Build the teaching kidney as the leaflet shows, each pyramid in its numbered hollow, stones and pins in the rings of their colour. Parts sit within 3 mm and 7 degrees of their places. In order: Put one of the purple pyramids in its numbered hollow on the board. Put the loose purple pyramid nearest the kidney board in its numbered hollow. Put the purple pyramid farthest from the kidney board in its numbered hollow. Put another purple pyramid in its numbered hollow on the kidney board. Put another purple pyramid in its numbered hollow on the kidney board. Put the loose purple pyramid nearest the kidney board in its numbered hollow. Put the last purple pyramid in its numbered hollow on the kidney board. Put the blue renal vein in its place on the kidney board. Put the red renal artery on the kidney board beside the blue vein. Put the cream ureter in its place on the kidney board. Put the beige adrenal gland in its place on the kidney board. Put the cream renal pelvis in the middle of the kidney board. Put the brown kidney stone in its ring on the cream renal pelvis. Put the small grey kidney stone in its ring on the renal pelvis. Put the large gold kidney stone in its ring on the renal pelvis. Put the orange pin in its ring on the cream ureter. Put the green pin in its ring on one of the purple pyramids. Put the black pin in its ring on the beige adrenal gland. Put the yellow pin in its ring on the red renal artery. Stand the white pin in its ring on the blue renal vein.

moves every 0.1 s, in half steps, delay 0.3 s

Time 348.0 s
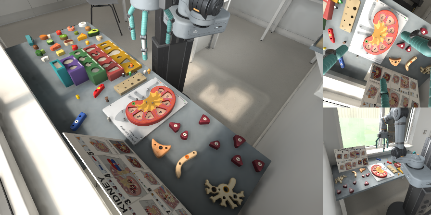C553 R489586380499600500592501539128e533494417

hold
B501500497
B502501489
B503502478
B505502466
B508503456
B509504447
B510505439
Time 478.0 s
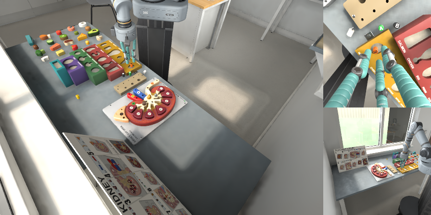C553 R458650446500600500442500419028e475521456

R504530504
R501532501e493530499
R500530500e494528497
R501524501
R501514501
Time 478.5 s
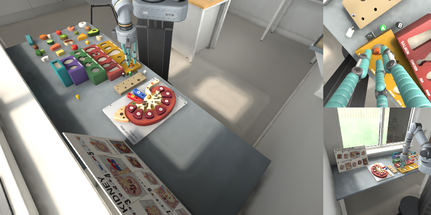C553 R459654446500600501442501419028e473524455

hold
hold
R500500500499500501480
hold
hold
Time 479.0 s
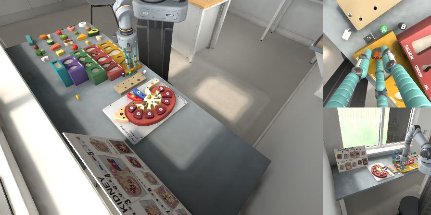C553 R459659446500600500442500419028e472529455

hold
hold
hold
R500496500
R500484500500500500504
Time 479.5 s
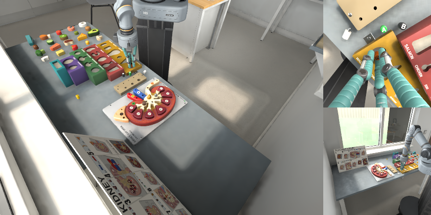C553 R459659446500600500441500419013e472528455

R500468500
R503442497
R508424491
R527432468501498499500
R549456444
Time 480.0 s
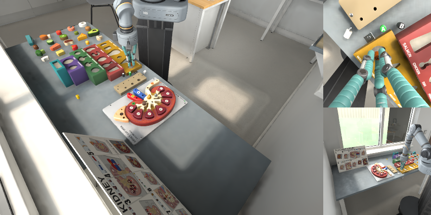C553 R459656446499600500442499419013e474525456

R561480428
R565494421499498499500
R566500420
R566502420499498499500
R568502421
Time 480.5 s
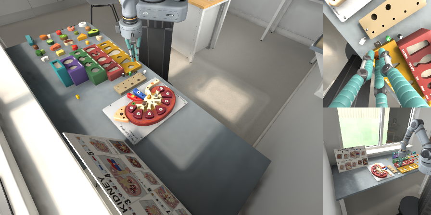C553 R468642436499600501442500418013e487515454

R567506423499498499500
R553522437
R537538455499498499500
R519540474
R507532490
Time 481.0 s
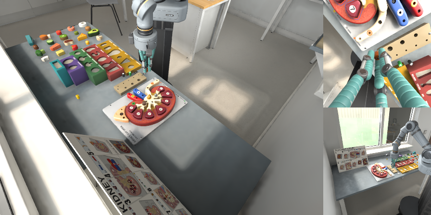C553 R485642415500600501444500417013e500518442

R501518499
hold
hold
R500508500
R501516501e503514500
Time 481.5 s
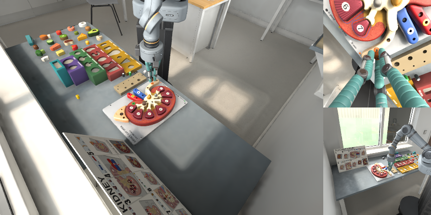C553 R491650408500600500444500417013e502525435

R501520501
R500518500
R500516500
R500514500
R500508500
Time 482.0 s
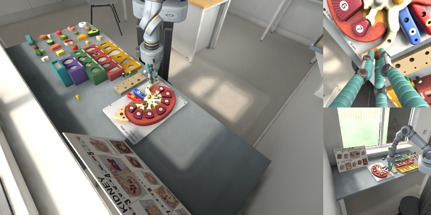C553 R491653408500600500445500417013e502528435

hold
hold
R500502500500500500511
hold
hold
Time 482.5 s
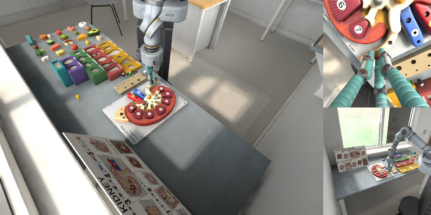C553 R491656408500600500445500417013e502530434

hold
hold
hold
R500494500
R500480500
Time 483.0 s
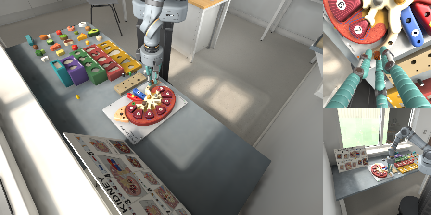C553 R491656408500600500445500417024e502530434

R497458503
R490438507501498501500
R470438521507492504500
R442458539514484508500
R420478551519478509509
R414494557520476511500
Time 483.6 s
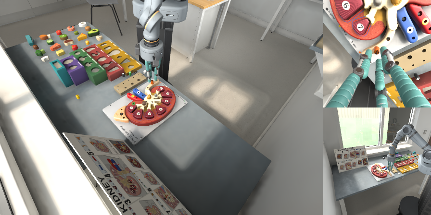C553 R490648409500600500445500416024e503523438

R412502560520476513500
R412510560520476516500
R424526549516480515500
R446546535512486511500
R470552518507490507500
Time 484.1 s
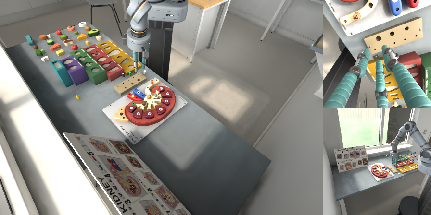C553 R471642422490599514461509408033e495519440

R486544509
R496528502500498503500
hold
hold
hold
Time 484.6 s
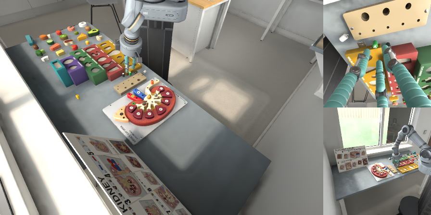C553 R458652430481596521471515405033e488528437

R499510504
R496518510
R495524512
R495526509
R496524507
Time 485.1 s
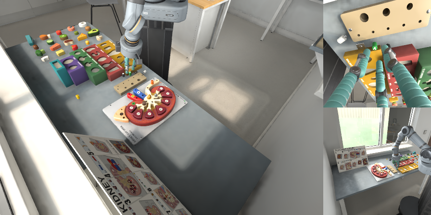C553 R458654431480596521471515405033e488530437

R496518504500500500488
R500512500
R503506497
hold
R501500499
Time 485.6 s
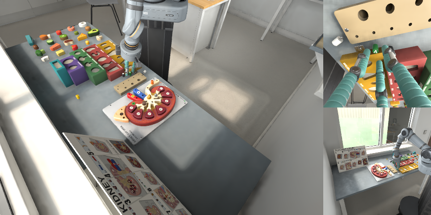C553 R457660433480596521471515405033e486535436

R500500500500500500490
R500500500
hold
hold
R500498500
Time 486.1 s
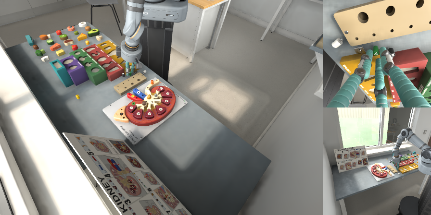C553 R457661432480596521471515405018e486536436

R500484500
R500464500
R501434496
R505416486500502500500
R511426453500508500500
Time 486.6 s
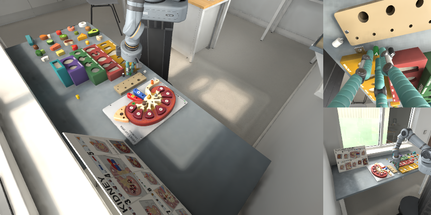C553 R457660432480596521471515405017e486535436

R516452422503514500500
R520478399503516500500
R521494389501518499500
R522500392499518499500
R520500390496518499500
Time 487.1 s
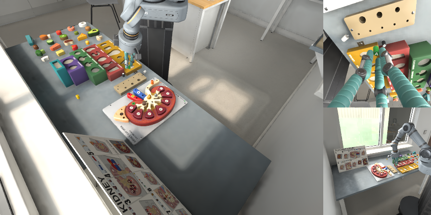C553 R459642424480596522466514407017e491523436

R521502389497518500500
R522504392499516499500
R520514402499516499500
R515524419497514500500
R509530449497508500500
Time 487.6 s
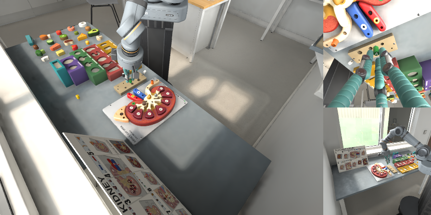C553 R465641395484595526451515414017e493533418

R503530479
R500520494
hold
hold
hold
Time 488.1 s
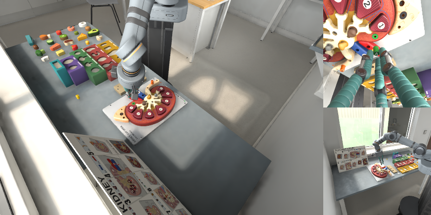C553 R468647377487595527444515419017e491545406

R503502494
R504504487
R505504483
R504506484
R503510491
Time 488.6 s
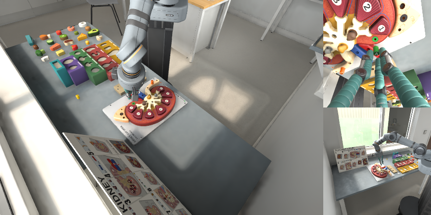C553 R468648376487596526444514419017e491546406

R500514497
R499516499
R500516500
R500514500
R500514500
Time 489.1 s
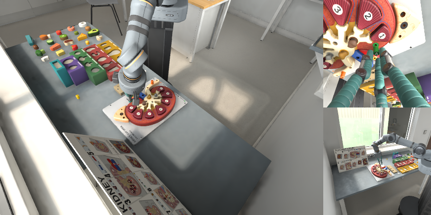C553 R469651374487596526444515419017e491550404

hold
hold
R499500499
hold
hold
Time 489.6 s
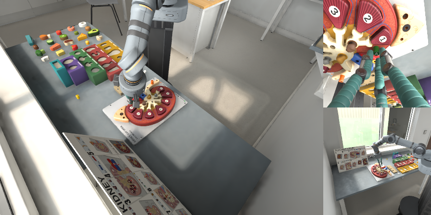C553 R469654374487596526444515419017e491552403

hold
R500500500500500500511
Re504508504
hold
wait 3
R500492500
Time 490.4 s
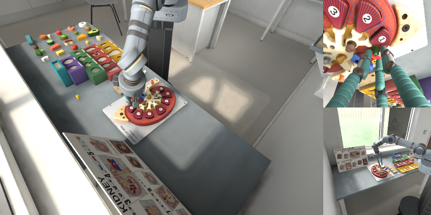C553 R469654374487596526444515419028e491553404

R500476500
R497458506499490499500
R494444516496472499500
R488450527496456499497
R486470536497442497500
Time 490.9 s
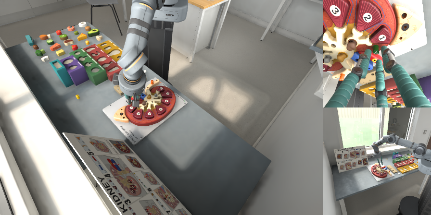C553 R469651374487596526444515419028e491551404

R482490540497434494500
R482498540497432494500
R482498540497432494500
R484498540498432493500
R483500539498434493500
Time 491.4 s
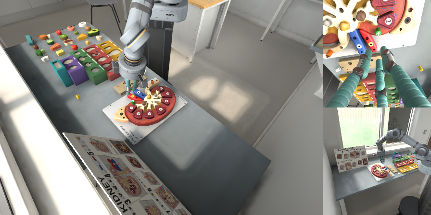C553 R466642381481597515483512402025e495535415

R483502539500434494500
R483500539501432493500
R484500540501432493500
R483500539501434493500
R484500540504432493500
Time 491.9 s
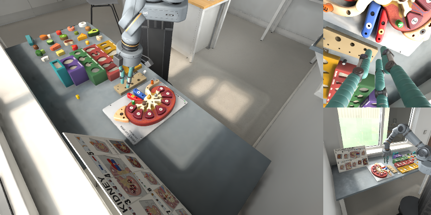C553 R461642392481598500545509411025e492524426

R484500540504432493500
R486502542504432493500
R485502543505432494500
R486500542507430496500
R486500542507430496500
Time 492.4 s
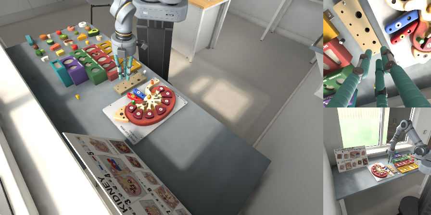C553 R457642403489599492589506455025e482516432

R486500542507430496500
R485504543507432496500
R483510542507432498500
R483524542507434498500
R486542539506438500500
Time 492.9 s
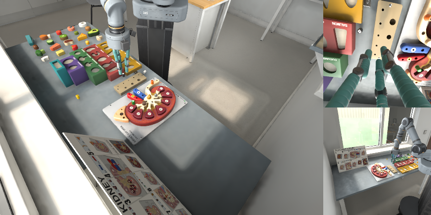C553 R453642414497600494598503517025e470513434

R490550529506452500500
R496544516504474501500
R497530506
hold
R500502500499500501500
